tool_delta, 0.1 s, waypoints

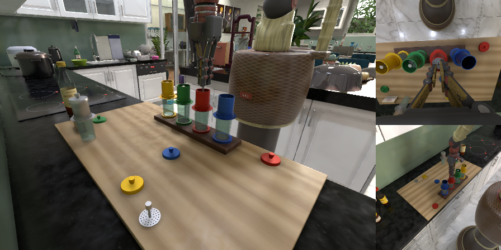R 52 122 606, 1 100 0, 69 0 -72, 8. Camera 341, 0 43 90, 100 -1 0

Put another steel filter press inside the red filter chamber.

R500500511500499500492
